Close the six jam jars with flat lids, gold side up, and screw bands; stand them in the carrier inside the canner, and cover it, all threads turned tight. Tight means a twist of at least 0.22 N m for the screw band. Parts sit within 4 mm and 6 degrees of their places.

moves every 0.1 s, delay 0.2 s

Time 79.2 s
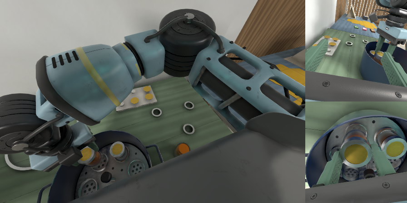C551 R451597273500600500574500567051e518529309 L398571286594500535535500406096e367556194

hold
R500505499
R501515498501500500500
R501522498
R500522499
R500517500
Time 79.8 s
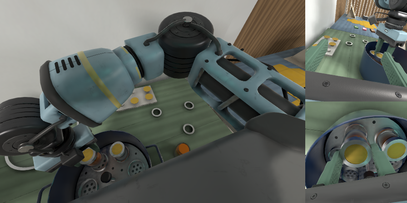C551 R452602272500600501575499567051e517532309 L399571286594500535535500406096e366556194

R500512500
R500507500
R500502500
hold
hold
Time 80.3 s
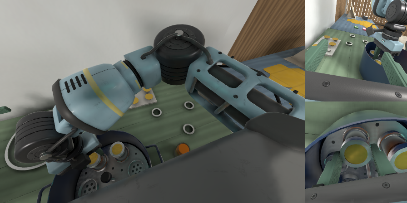C551 R452609272500600501574499567051e516535309 L399571286594500535535500406096e366556194

R500499500
hold
hold
hold
R500500500500500500511
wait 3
R500499500
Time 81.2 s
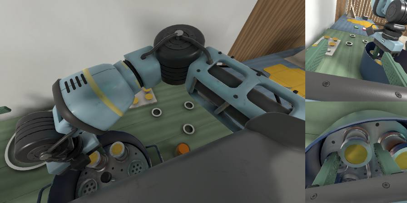C551 R452609272500600501575499567062e517535309 L399571286594500535535500406096e366556194

R500489501500502500500
R501477502500505500500
R505464510500510500500
R510458522500513500500
R517467537500515500500
R522483549500517500500
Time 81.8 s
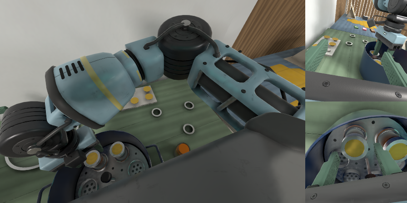C551 R453597276500600501581500558062e522527311 L399571286594500535535500406096e367556194

R524496554500517500500
R525505555500516500500
R525511555500516500500
R524514555500517500500
R524515554500517500500
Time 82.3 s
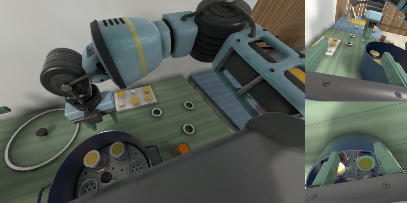C551 R465592302500600501595500531062e541527321 L399571286594500535535500406096e366556194

R524516554500516500500
R524516554500516500500e523508506
R524516554500517500500
R523515554500517500500
R523516554500516500500
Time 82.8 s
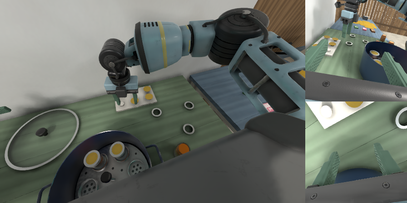C551 R478600332499600500600501500062e555532325 L399571286594500535535500406096e366556194

R524518553501516500500
R523519552501516500500
R520520547500515500500
R516519539500513500500
R510517525501509500500
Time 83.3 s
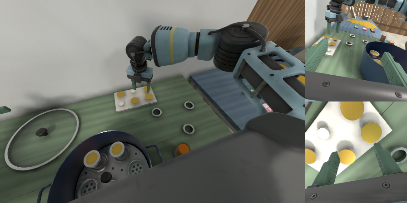C551 R491609361500600500595500470062e558541326 L399571286594500535535500406096e366556194

R505515512501506500500
R502509504
hold
hold
hold
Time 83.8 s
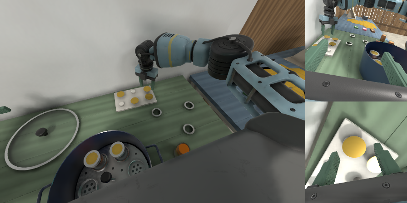C551 R495617370500600500591501458062e557545326 L399571286594500535535500406096e366556194

hold
R499506501
R498511502
R498511502
R499507501
R500504500
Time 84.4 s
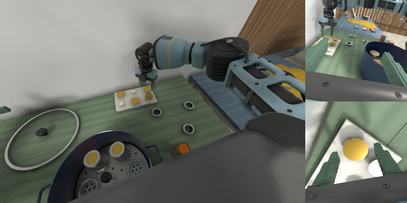C551 R495620371500600501591501458062e555547326 L399571286594500535535500406096e366556194

hold
hold
R500500500500500500479
hold
hold
hold
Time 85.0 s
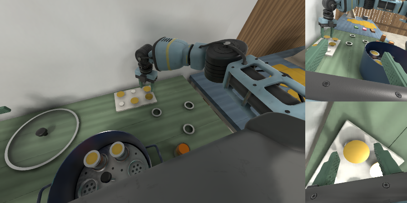C551 R495621371500600501591501458049e555548326 L399571286594500535535500406096e366556194

hold
R500500500500500500496
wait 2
R502488499500499500500
R504476497500495500500
R512470490500483500500
R522472481500470500500
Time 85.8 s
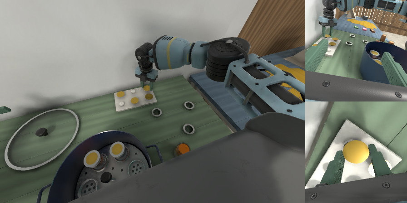C551 R495616370500600501592501461044e557545326 L399571286594500535535500406096e367556194

R530476476500461500500e543480500
R532482473500456500500e544484497
R533486472499453500500e544488494
R534489472499453499500
R534491473500454499500
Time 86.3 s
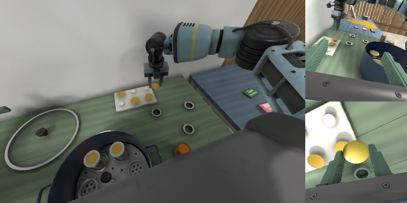C551 R510604358499600501595500531044e580536325 L399571286594500535535500406096e366556194

R534492472500454500500
R533491472500454500500
R533491473500454500500
R531493474499456499500e534496484
R528493477499460499500
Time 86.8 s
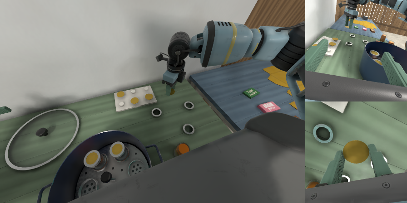C551 R528599343499600501538499593044e602535319 L399571286594500535535500406096e366556194

R521495482500470500500
R514497488500480500500
R507498495500490500500
R502499499
hold
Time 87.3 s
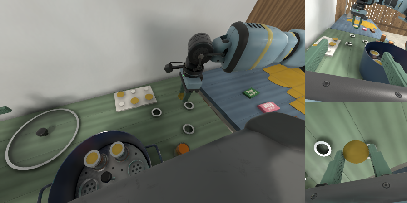C551 R538597335499600501490499599044e612535313 L398571286594500535535500406096e366557194

hold
B497501500
B490504500
B480507500
B469511500
B459515500
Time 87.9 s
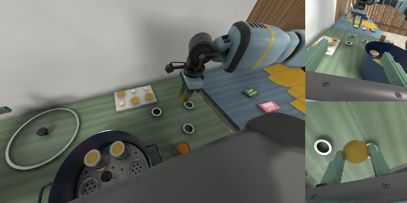C551 R539597335499600500490500599044e613535310 L399571286594500535535500406096e366556191

B450518500
B444520500
B440522501
B438523501
B438522500
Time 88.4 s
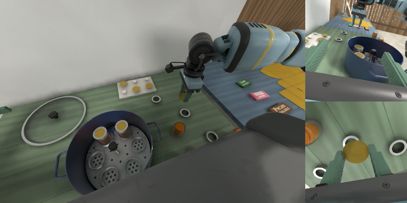C551 R539597335499600501490499599044e612535309 L399571286594500535535500406096e366557190

B440522500
B444521500
B449518500
B457515500
B465513500
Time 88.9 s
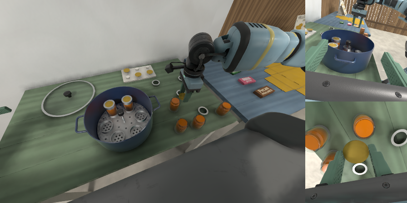C551 R539597335499600501490499599044e613535310 L398571286594500535535500406096e367557191

B475509500
B486505500
hold
hold
hold
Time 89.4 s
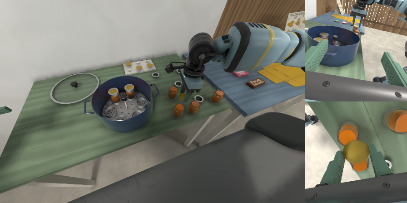C550 R539597335499600501490499599044e613535313 L398571286594500535535500406096e366557195

hold
hold
hold
hold
R496508492
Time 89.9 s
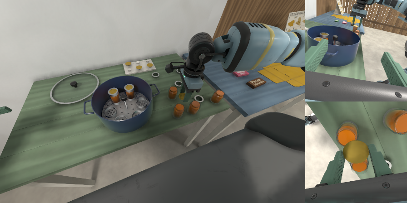C551 R539597335499600501490499599044e613535313 L399571286594500535535500406096e366557194

R493516485
R494522487
R497523494
R499519498
R500513499
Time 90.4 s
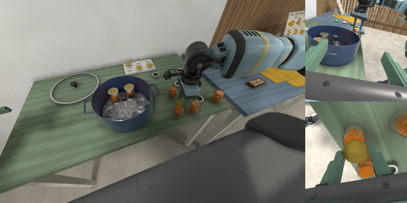C551 R536604330500600501490499599044e611538314 L399571286594500535535500406096e367557194

hold
R500502500
hold
hold
R500500500
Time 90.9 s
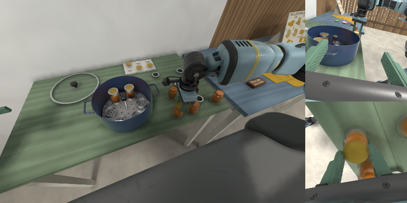C551 R536609330499600501490499599044e611540314 L399571286594500535535500406096e366557194

hold
hold
hold
R500500501500500500516
hold
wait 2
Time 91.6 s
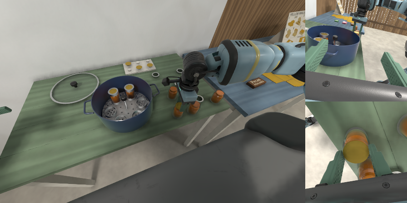C551 R536609330499600501490499599058e611540314 L399571286594500535535500406096e366557194

R500499499500500500511
R500490500500499500500
R501478503500497500500
R503475519500493500500
R506480539500489500500
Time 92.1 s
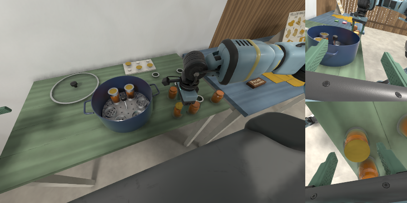C551 R536606330499600501489499599071e611538314 L399571286594500535535500406096e366557194

R508492553500487500500
R509504559500487500500e487502508
R510513560500487500500e483504510
R509516559501487500500e477506513
R509520558501487500500
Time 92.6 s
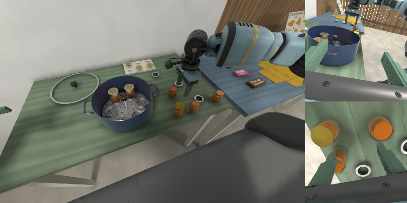C551 R540601354499600500468500595071e606538317 L399571286594500535535500406096e366557194

R509524557501487500500
R508528548501488500500
R505531537501490500500
R503528522501492500500
R501522510501495499500
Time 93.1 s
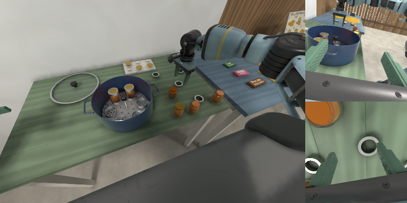C551 R545612382499600500447500585071e591545323 L399571286594500535535500406096e366556194

R500513503501497500500
R500505500501499500500
hold
R500500500
hold
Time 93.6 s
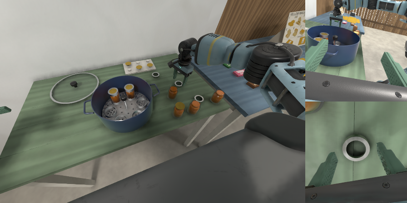C551 R545620387499600501441499581071e588549324 L399571286594500535535500406096e366556194

R501507501
R502514502
R501516501
R500512501
R500507500
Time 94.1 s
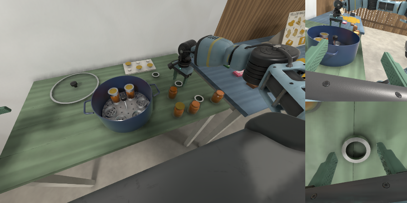C551 R546624387499600501442499581071e587551324 L399571286594500535535500406096e366556194

hold
hold
R500500500500500500469
hold
hold
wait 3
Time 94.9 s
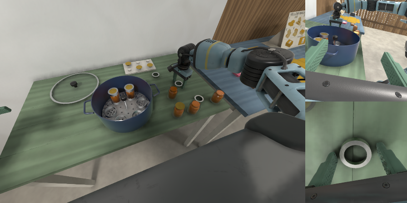C551 R546626387499600501441499581071e587552324 L399571286594500535535500406096e366556194

hold
hold
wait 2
R500489500500494500500
R500476498500487500500
R499462492500477500500
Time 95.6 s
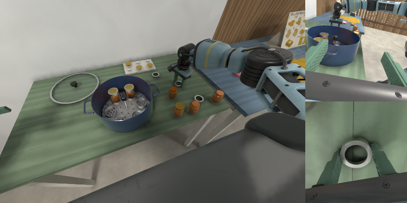C551 R546626387499600501441499580051e587551324 L399571286594500535535500406096e366556194

R498455484500467500500
R496455473500462500500e523473492
R493461462500460499500e525477490
R491469453500460499500e525484489
R491477448499460499500e526490487
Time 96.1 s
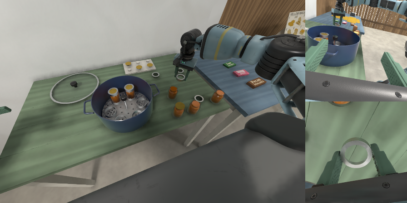C551 R544605378499600501408499538051e598540321 L398571286594500535535500406096e366557194

R491482446499460500500e521492489
R490488444499459500500e518495490
R489493444499460500500e514498492
R490497445499461499500e510498494
R492506453499465499500
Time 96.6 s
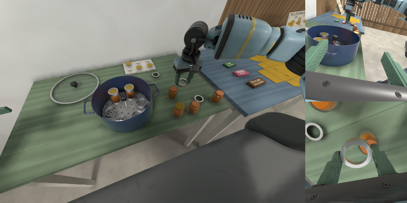C551 R539594350499600501407500464051e609536315 L399571286594500535535500406096e366557194

R493512464499471500500
R496517479499480500500
R498515491500487500500
R499509498
R500503499500498500500
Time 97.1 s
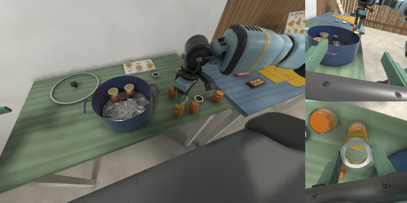C551 R536599331500600501438501422051e611538314 L398571286594500535535500406096e366557194

R500500500
hold
R500501501499500500500
R499508502495500498500
R499515503490500496500
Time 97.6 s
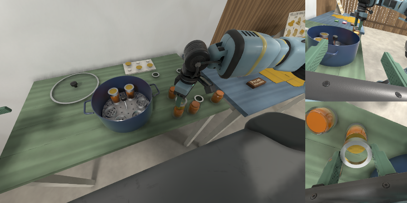C551 R536601331500600501441501419051e611539314 L399571286594500535535500406096e366557194

R499516503489500495500
R499511502492500496500
R500506499496500498500
R502503496
R503501495
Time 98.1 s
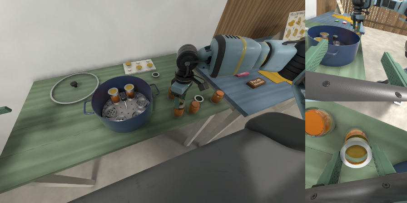C551 R535607332507599486441493420051e605541318 L399571286594500535535500406096e367557194

R503500495
R501501497502500501500
R500503499505500502500e505497497
R500504500507500503500
R500504501508500504500
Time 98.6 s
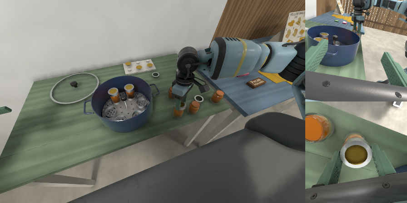C551 R536608330506599488441493420051e607541317 L398571286594500535535500406096e366557194

R500504501508500504500
R499502501506500503500
R499501500
hold
hold
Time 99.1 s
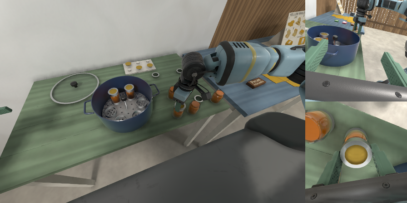C551 R536610330500600500441500419051e610542315 L398572286594500535535500406096e366557194

R500502501501524500500
R500502500501547500500
R500503500500555500500e501500500
R500503501500555500500
R500504500500556500500
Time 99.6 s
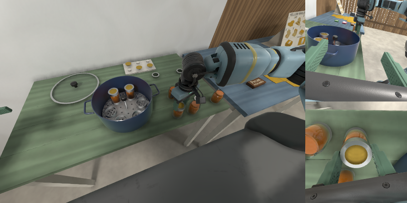C551 R536610330500600501408500461051e611542315 L398571286594500535535500406096e366557194

R500504500500556500500
R500504500500556500500e500500500
R500504500499556500500e498499501
R500504500499556500500e498501501
R500504500500556500500e501503500
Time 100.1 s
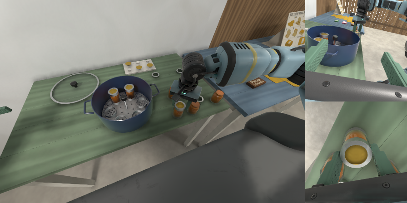C551 R536610330500600501419499559051e610542315 L398571286594500535535500406096e366557194

R500504500500556500500e500502500
R500504500499557500500e500504500
R500504501499557500500e501502500
R500504500500556500500
R500504500500556500500
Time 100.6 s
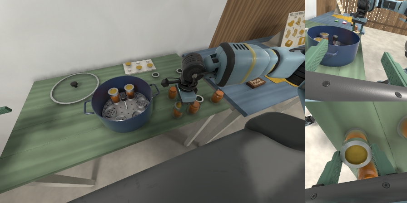C551 R536610331500600501509499600051e610543315 L398572286594500535535500406096e366557194

R501504500499556500500
R501504500499556501500e502501499
R501504500500556500500e500499500
R501504500500556500500
R501504500499556500500
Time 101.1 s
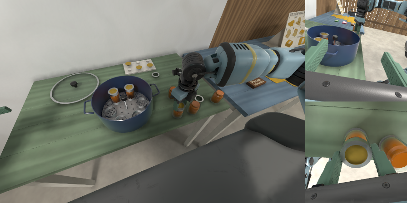C551 R536610331500600501590499543051e611543315 L399571286594500535535500406096e366557194

R501504500499556501500
R501504500500557500500e500501500
R500504500500557500500
R500504499500556500500
R501504499500556501500
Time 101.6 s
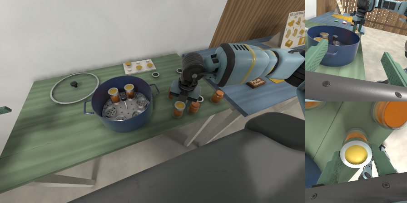C551 R536610331501600501583500444051e610544315 L399571286594500535535500406096e367557194

R501504499500552501500e501501499
R500504500499533500500
R500504500499513500500
hold
hold
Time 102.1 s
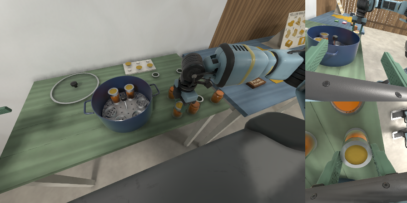C551 R536611331500600500527500404051e611545315 L398572286594500535535500406096e366557194

R501496499500496500500
R501487499500489500500
R499476500501475500500
R497469500501462500500 L502500500
R493465499500454500500e496485502 L511501505
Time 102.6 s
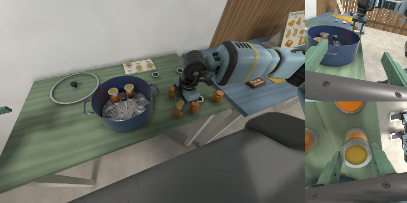C551 R536605330500600501544501410051e611543314 L399571286594500535535500406096e366557194

R489465499500450500500e492484504 L524503511
R485467499500449500500e485485507 L539505518
R481470498500449500500e481488509 L549506522
R478473497500449499500e478487510 L554507524
R475474497500449500500 L555506525
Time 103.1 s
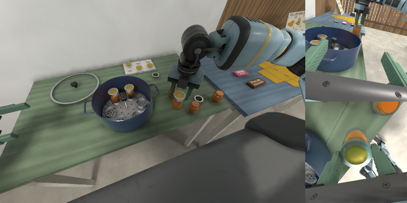C551 R529588329500600500598500480051e606536317 L414573293594500535535500406096e367559198

R472477497500450500500 L556506525
R470480497500450500500 L556506525
R469482497500449500500 L556505525e509513535
R468484496500449501500 L556505525e511512538
R467485496500449501500e468493507 L557505524e515513540
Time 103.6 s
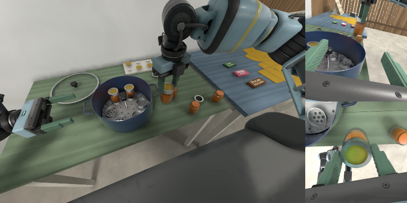C551 R514576328501600500573499568051e590531322 L444576307594500535535500406096e370568214

R467486496500449500500e467493505 L557505524e518512541
R467486496501449500500e466495504 L557503523e521510542
R467488496500450500500e466498503 L556502522e523508541
R467490496500451500500e466498502 L551501519e523505537
R469494496500454500500e469498501 L543500516
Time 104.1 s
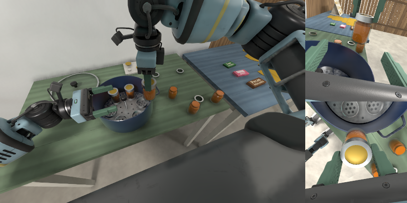C551 R496568325500600501487499599051e572529325 L475578319594500535535500406096e380574237

R477499497500464501500 L530500512
R486503498500476501500 L519500507
R494503500500488500500 L509499504
hold
L500500500
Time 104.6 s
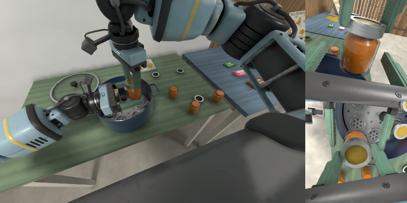C551 R485568324500600500435500576051e561529325 L489578325594500535535500406096e388574247

hold
L500500500501500500476
L500501499
hold
L500500499
L500499500500500500469
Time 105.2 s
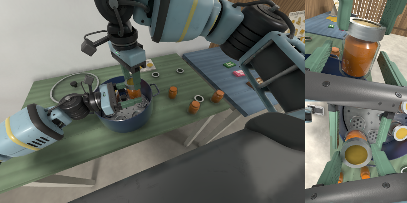C551 R486568324500600500435500576051e561529325 L490578325594500535535500406072e388575247

hold
hold
L500500500
R500500499500503500500
R500500499500520500500
